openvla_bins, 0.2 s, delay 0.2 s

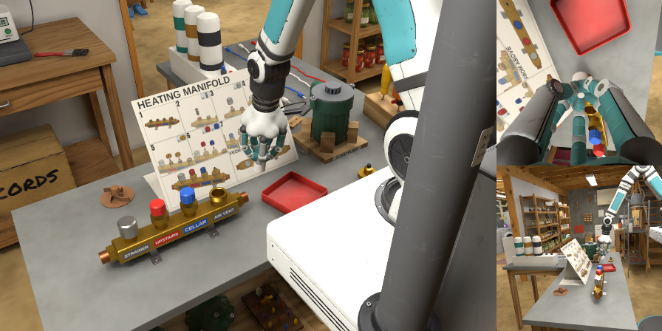R 31 -26 1077, -4 71 70, -60 54 -59, 7, tips 0 -9 146, 10 -3 147, 8 11 146, -8 10 146, -9 -2 148. Base. Camera 783, -4 -81 -59

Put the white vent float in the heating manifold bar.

98 134 116 118 117 110 0 128 128 128 128 128 128 128 128 128 128 128 128 128 128 128 128 128 128
